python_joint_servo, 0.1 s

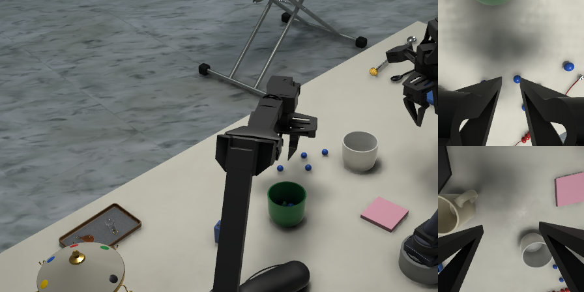R joints 61 -13 114 2 79 58, 193 -217 171, -4 1 -100, -4 100 1, 66. L joints 53 37 64 1 72 0, 388 32 76, 6 -11 -99, 80 60 -2, 21. Camera -512 868 1047, 64 -47 -61, -62 -79 -5
right.servo_j([1.057, -0.219, 1.987, 0.042, 1.383, 1.010])
right.gripper.move(0.066)
left.servo_j([0.923, 0.641, 1.113, 0.016, 1.264, -0.002])
left.gripper.move(0.021)

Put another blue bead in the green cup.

left.servo_j([0.913, 0.738, 1.029, 0.013, 1.229, 0.005])
